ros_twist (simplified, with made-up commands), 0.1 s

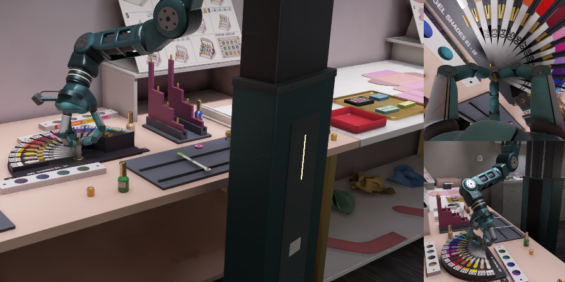R 379 146 46, -1 1 -100, 29 -96 -2, 20, tips 0 -18 136, 16 9 136, -16 9 137. Base. Camera -746 1039 564, 58 -74 -33, -78 -63 4

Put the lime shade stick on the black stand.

twist: {linear: {x: 0.000, y: 0.000, z: 0.126}, angular: {x: 0.00, y: 0.00, z: 0.00}}
gripper: {position: 0.020}
thumb: {thumb_x: 0.000, thumb_y: 0.000, thumb_z: 0.000}
index: {index_x: 0.000, index_y: 0.000, index_z: 0.000}
middle: {middle_x: 0.000, middle_y: 0.000, middle_z: 0.000}
cmd_vel: {linear: {x: 0.000, y: 0.000}, angular: {z: 0.00}}
